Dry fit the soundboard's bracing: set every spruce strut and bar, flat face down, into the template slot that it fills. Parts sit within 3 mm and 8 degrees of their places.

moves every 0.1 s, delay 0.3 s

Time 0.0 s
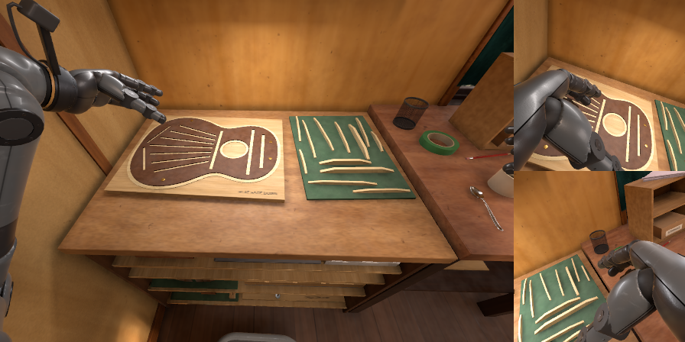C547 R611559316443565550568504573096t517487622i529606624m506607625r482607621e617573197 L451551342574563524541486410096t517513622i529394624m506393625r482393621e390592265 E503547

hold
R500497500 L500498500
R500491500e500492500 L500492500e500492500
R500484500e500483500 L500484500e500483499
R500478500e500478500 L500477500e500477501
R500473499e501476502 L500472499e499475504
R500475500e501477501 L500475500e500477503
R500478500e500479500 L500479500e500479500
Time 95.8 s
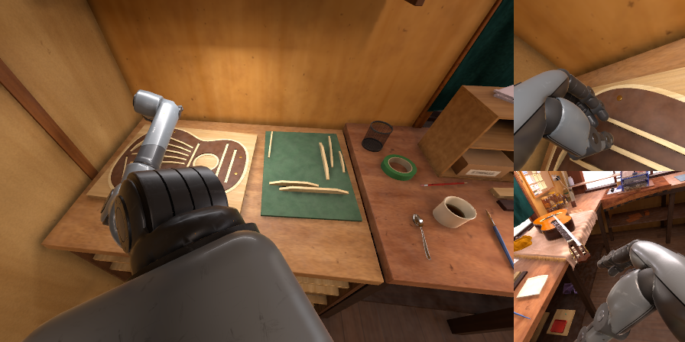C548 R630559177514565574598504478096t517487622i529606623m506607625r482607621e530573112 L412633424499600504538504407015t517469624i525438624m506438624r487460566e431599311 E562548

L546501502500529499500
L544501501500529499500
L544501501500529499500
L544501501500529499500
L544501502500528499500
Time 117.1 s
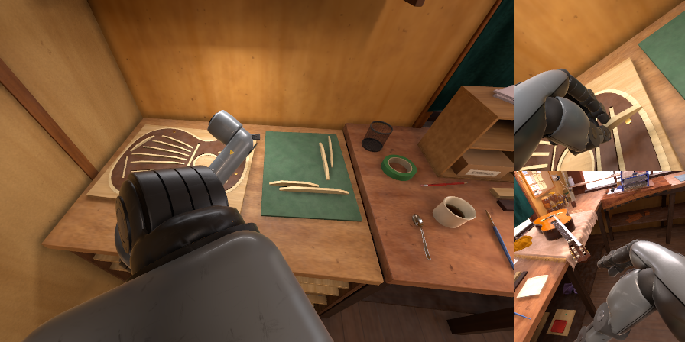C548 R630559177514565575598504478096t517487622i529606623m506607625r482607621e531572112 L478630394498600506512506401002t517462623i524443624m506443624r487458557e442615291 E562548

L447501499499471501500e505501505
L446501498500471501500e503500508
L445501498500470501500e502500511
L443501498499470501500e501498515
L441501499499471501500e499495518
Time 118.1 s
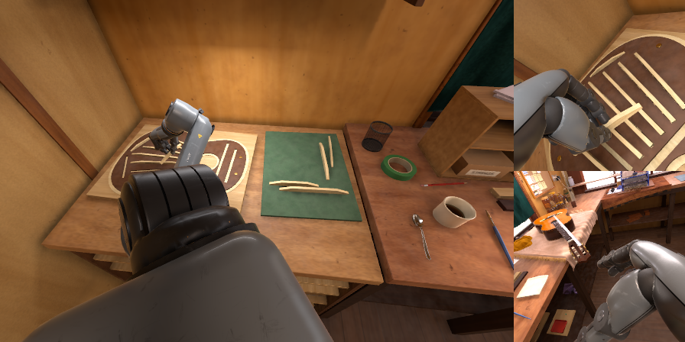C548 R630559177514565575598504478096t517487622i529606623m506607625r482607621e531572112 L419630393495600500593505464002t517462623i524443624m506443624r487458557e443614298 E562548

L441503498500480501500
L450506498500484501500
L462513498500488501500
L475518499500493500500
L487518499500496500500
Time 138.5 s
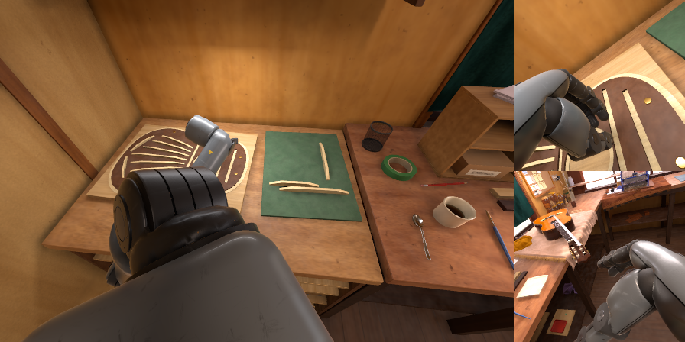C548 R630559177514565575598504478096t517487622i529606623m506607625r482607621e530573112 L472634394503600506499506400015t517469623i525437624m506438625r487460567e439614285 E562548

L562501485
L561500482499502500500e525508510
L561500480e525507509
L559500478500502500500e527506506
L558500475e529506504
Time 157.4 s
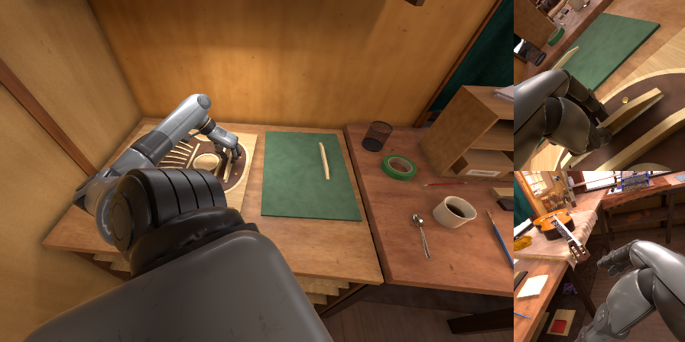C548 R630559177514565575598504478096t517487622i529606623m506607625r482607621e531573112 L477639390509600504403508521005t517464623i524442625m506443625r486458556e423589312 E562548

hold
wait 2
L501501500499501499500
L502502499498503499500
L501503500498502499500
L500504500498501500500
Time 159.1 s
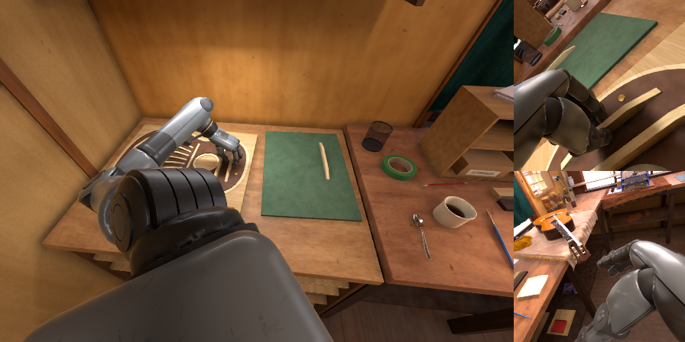C548 R630559177514565575598504478096t517487622i529606623m506607625r482607621e531573112 L478642390509600502403508522006t517465624i524442624m506443625r486458556e425590314 E562548

Lt500505500i500495500m500494500r500501502
Lt500506500i500496500r500501505
L499501500t500506500r500502506
Lr500501506
Lr500501505
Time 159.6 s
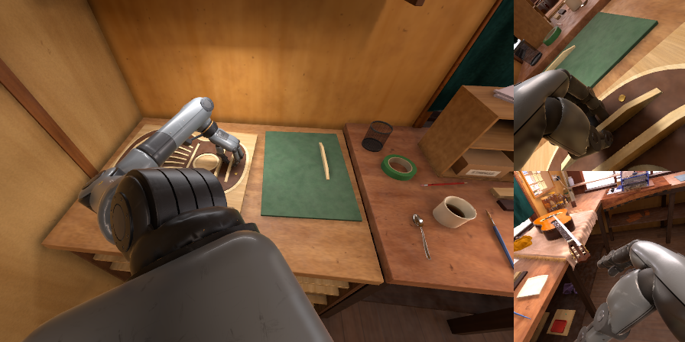C548 R630559177514565575598504478096t517487622i529606623m506607625r482607621e530573112 L478642390509600502403508522014t517468623i525437625m506438625r487458557e425590314 E562548

Lr500500504
hold
Lt499503501
hold
hold
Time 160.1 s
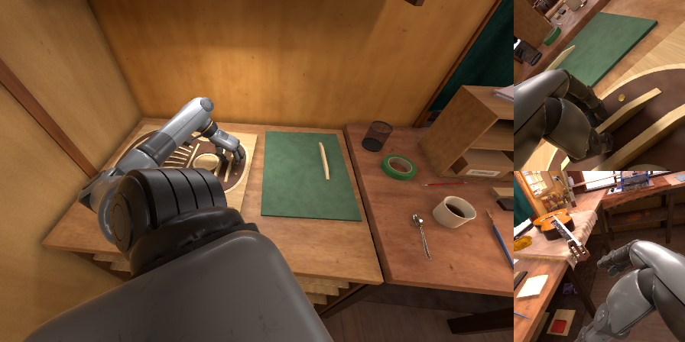C548 R630559177514565575598504478096t517487622i529606623m506607625r482607621e530573112 L478642390509600502403508522019t517471623i525436625m506436625r487460566e425590314 E562548

L499494501
R500499501 L501487501
L509481502500499500500t500498500
L520480503
L535485505500499500500
L548492507499498500500
L558497508499498500500
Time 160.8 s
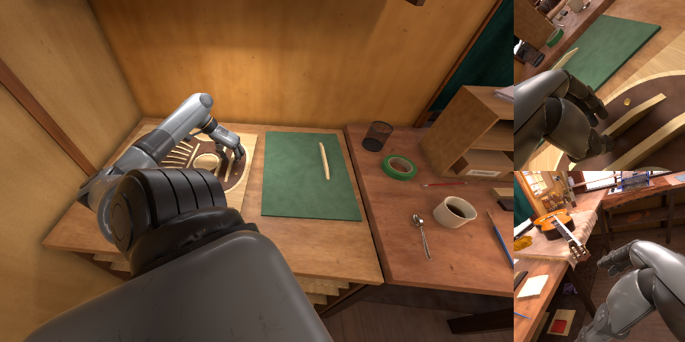C548 R630559177514565575598504478096t517487622i529606623m506607625r482607621e531572112 L478638390509600502403508522021t516474624i525436625m506436625r487460566e424588314 E562548

L564499509500497500500t500499500
L566500509500497500500
L567500508500497499500
L567500508500496499500
L565501509500496500500
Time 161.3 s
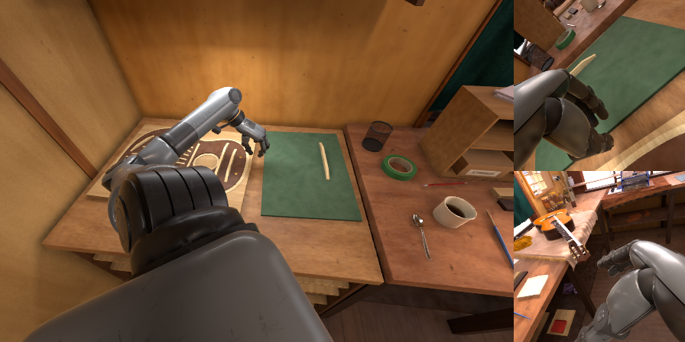C548 R630559177514565575598504478096t517487622i529606623m506607625r482607621e531572112 L505632394508600500402507518019t516471624i525436625m506436625r487460566e433590324 E562548

L565501510500496500500
L566501509500496499500
L562501508500497499500
L555503507
L546506505501499500500
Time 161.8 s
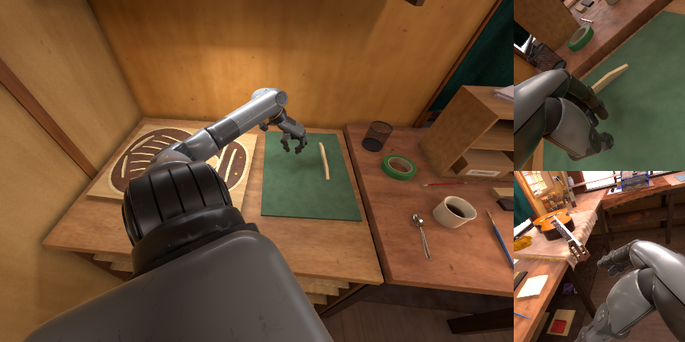C548 R630559177514565574598504478096t517487622i529606623m506607625r482607621e531572112 L540632398507600499401507511018t517470624i525436625m506436625r487460566e454591338 E562548

L536510504501498500500
L524514502
L513515501
L505510501
hold
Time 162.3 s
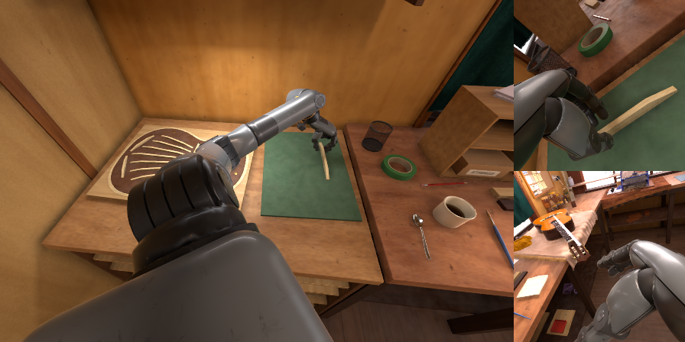C548 R630559177514565574597504478096t517487622i529606623m506607625r482607621e530572112 L566634402507600499401507508018t517470624i525436625m506436625r487460566e478591343 E562548

hold
hold
L499501499
L500503498
L500510498
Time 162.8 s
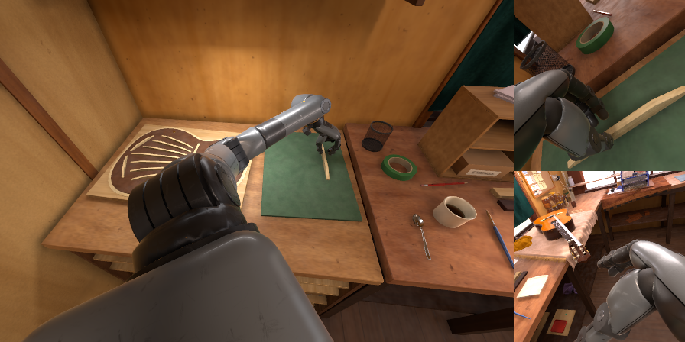C548 R630559177514565575598504478096t517487622i529606623m506607625r482607621e531572112 L571639402507600499400507507018t517470624i525436625m506436625r487460566e482592343 E562548

L500515499
L500511500
L500504500500501500500
hold
hold
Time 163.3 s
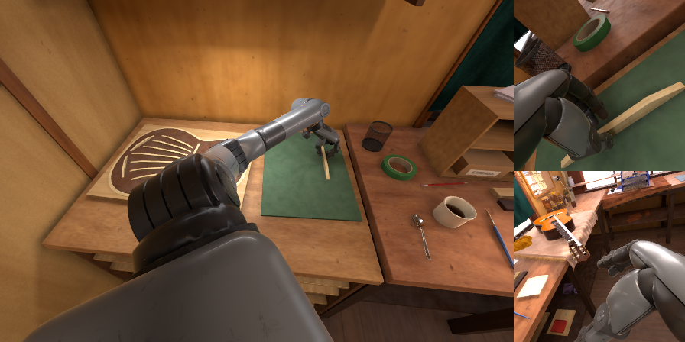C548 R630559177514565575598504478096t517487622i529606623m506607625r482607621e531573112 L571642402507600499400507506018t517470624i525436625m506436625r487460566e482593342 E562548

Lt500496500i500502500m500504500
Lt500494500i500505500m500506500
hold
Lt500494500i500505500m500506500
L499499500t500499500i500505500
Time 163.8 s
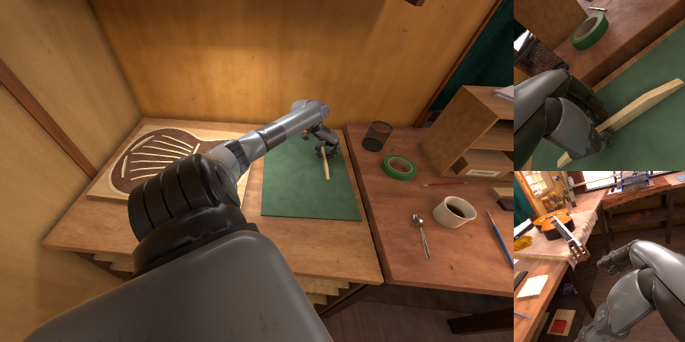C548 R630559177514565575598504478096t517487622i529606623m506607625r482607621e531572112 L571644402507600499401507507015t517469624i525437625m506438625r487460566e482593342 E562548

Li500505500m500501499
Lt501494498i500501499m500503498
Lt501488497i500502499m500504498r500500498
Lt502483495i500504498m500507497r500500497
Li499506498
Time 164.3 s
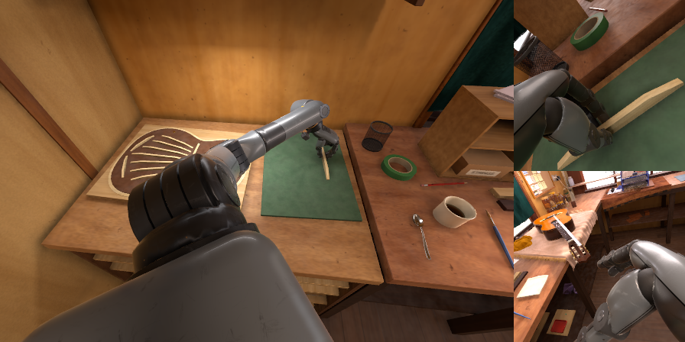C548 R630559177514565575598504478096t517487622i529606623m506607625r482607621e531572112 L571643402507600499401507507008t516467625i524442625m506443626r487460566e482593342 E562548

L500499500i499507497m500508497r500500497
L500495500r500500497
L500489500t501486495
L497481501r500500497
L492475501
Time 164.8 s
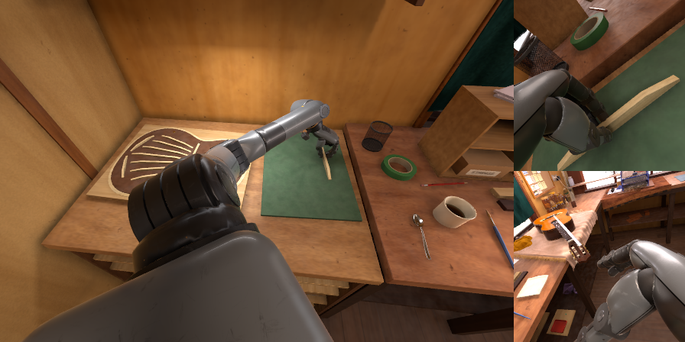C548 R630559177514565575598504478096t517487622i529606623m506607625r482607621e531572112 L571643402507600499401507507005t517464624i525441625m506443625r487460563e482593342 E562548

L478474500
L463479499r500499498
R499500500 L449487499500501499500
L440494499
L437498499500501500500r500499499
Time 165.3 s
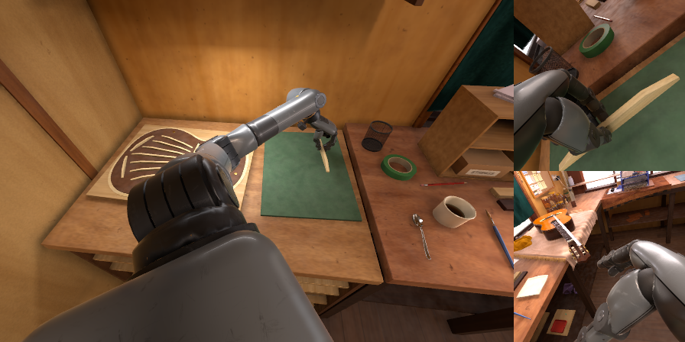C548 R630559177514565575598504478096t517487622i529606623m506607625r482607621e530572112 L564632402507600500401507507005t517464624i525442624m506443625r487460559e476591343 E562548

L437500499500502501500
R500500499 L438500499
L438500499500502500500
L437500499500503500500
L436500498
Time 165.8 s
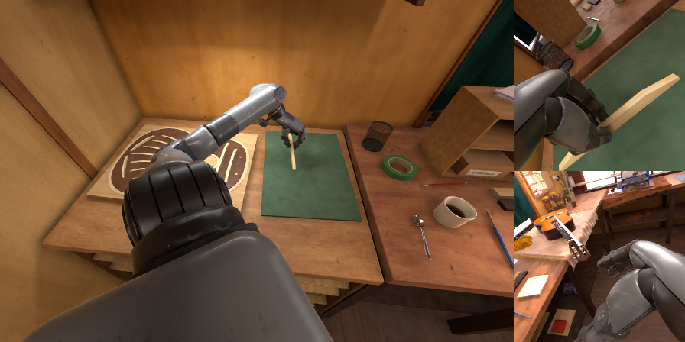C548 R630559177514565575598504478096t517487622i529606623m506607625r482607621e531573112 L533630401508600501401508510005t517464624i525442624m506443625r487458557e452590337 E562548

L436501498500502501500e473493482
L436501499500502501500e476492483
R500500501 L436500498e479493484
L435500498500502500500
L435500498
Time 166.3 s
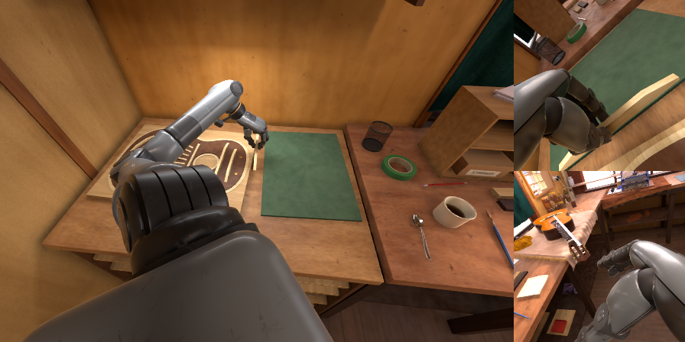C548 R630559177514565575598504478096t517487622i529606623m506607625r482607621e531573112 L499630401508600502401508514005t517464624i525442624m506443625r487458557e435588327 E562548

L436501498500502500500
L436501498
L438501498499502501500
L444503498
R500500499 L452506499500501501500
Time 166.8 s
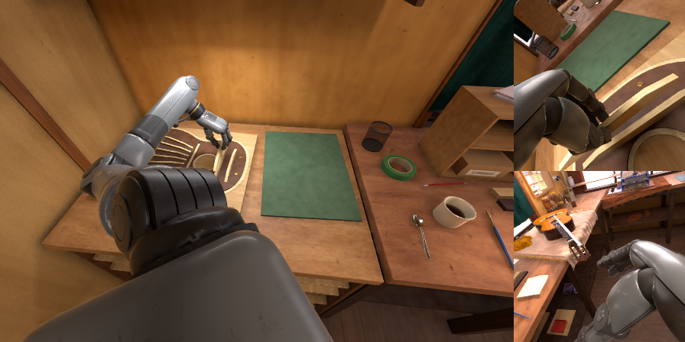C548 R630559177514565575598504478096t517487622i529606623m506607625r482607621e531573112 L465630400509600503402509517005t517464624i525442624m506443625r487458557e425585319 E562548

L464511499
L475515499
L486516499
L496513500
L500508500
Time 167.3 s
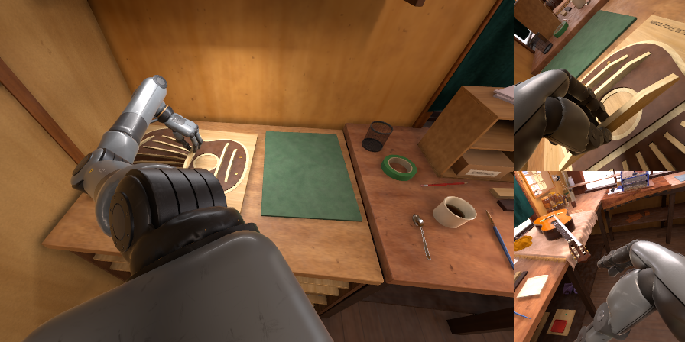C548 R630559177514565575598504478096t517487622i529606623m506607625r482607621e531573112 L440633400509600503402509519005t517464624i525442624m506443625r487458557e423581319 E562548

hold
hold
R501500501 L499499500
R501500501
L500500500500501500500
L499500500500503499500
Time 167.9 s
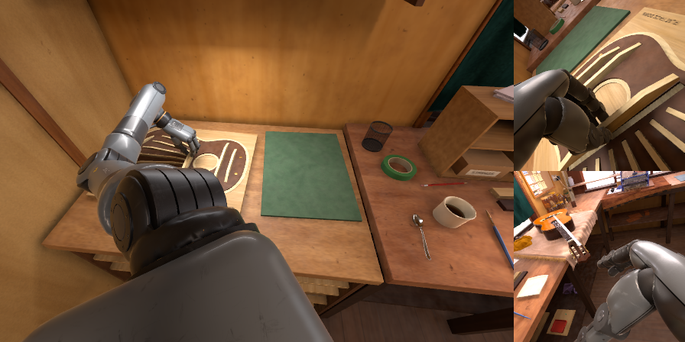C548 R630559177514565575598504478096t517487622i529606623m506607625r482607621e530573112 L437638400509600503402508519005t517464624i525442624m506443625r487458557e424582320 E562548

L497500501501505498500
L498503501
L499505500
L500506500500499500500
L502506500
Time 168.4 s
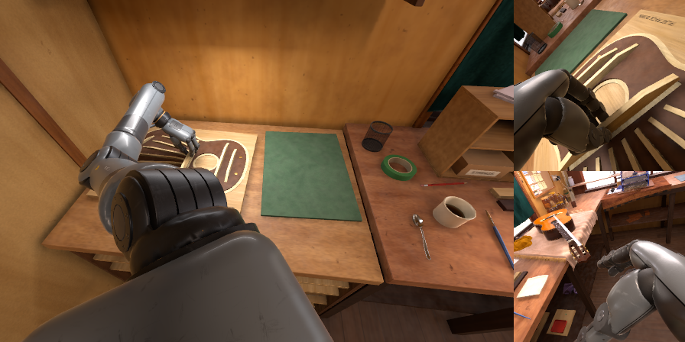C548 R630559177514565575598504478096t517487622i529606623m506607625r482607621e531573112 L437638400510599504403509523005t517464624i525442624m506443625r487458557e425582322 E562548

L502503500500499500500
hold
L500500500
hold
hold
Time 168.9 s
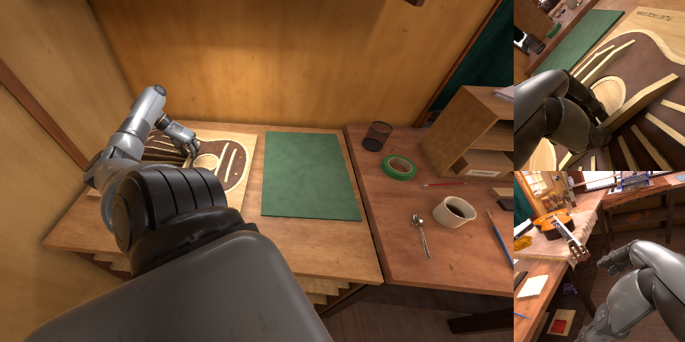C548 R630559177514565575598504478096t517487622i529606623m506607625r482607621e531573112 L437641400511599504403510523005t517464624i525442624m506443625r487458557e426583322 E562548

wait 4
L501501500499500500500
L502503500
L502503501499500500500
R500500499 L501503500
hold
R500500500
